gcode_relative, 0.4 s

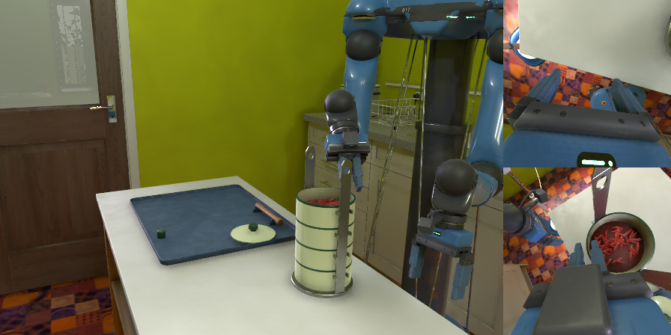R 584 48 235, 50 48 -72, 69 -72 -1, 18. L 570 245 61, 16 -1 -99, -32 -95 -4, 94. Base. Camera 1426 502 533, -72 -65 -27, -67 74 0

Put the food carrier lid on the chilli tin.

T1 G91 G1 X-20.0 Y-50.8 Z6.1 A0.0 B0.4 C-6.8 S17.6
